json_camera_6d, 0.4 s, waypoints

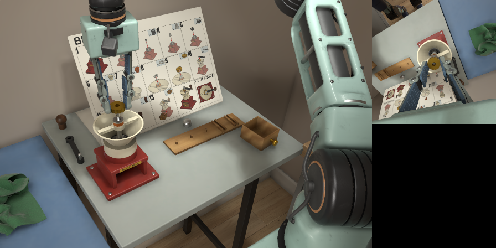R -148 -51 788, -4 78 62, -91 24 -35, 32. Base. Camera 679, 5 -78 -62
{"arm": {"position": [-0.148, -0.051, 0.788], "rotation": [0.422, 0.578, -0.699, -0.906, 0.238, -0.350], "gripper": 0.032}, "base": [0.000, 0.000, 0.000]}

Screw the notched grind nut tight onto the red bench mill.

{"arm": {"position": [-0.149, -0.035, 0.801], "rotation": [0.422, 0.578, -0.698, -0.906, 0.232, -0.355], "gripper": 0.023}, "base": [0.000, 0.000, 0.000]}
